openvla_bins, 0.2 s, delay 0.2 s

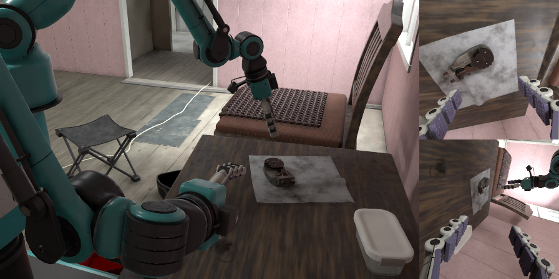R 38 93 661, 38 -5 92, 16 -98 -12, 70. L 187 -47 1177, 34 79 51, 3 -56 83, 93. Camera 1117, 0 -90 -45

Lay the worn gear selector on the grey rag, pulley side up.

done
